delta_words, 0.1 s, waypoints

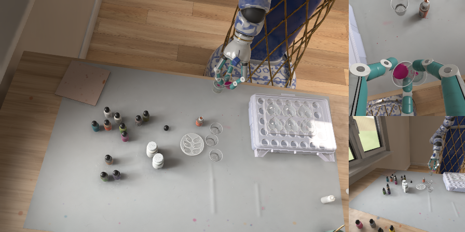R 255 863 526, -15 86 -48, -67 27 69, 32, tips 0 -26 147, 16 10 144, -23 14 147. Camera 944, 8 91 41, 100 -9 0

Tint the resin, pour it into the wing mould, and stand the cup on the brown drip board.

R left 1 down 4 away 2 tipnear 5 tipright 7 close 15t500505498i500500500m505493497
